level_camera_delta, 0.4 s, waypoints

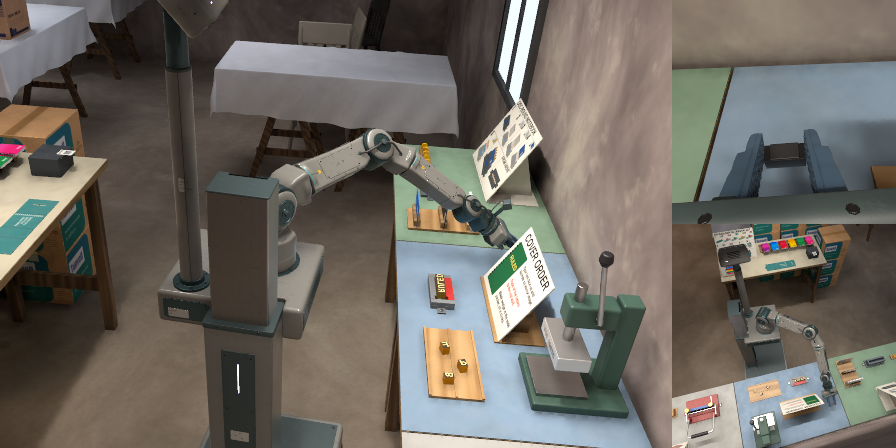R 623 1041 1704, 83 56 2, 2 0 -100, 33. Base. Camera 1107, 3 50 86, 100 -6 0

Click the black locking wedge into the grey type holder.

R340487481500551501489 B500500500
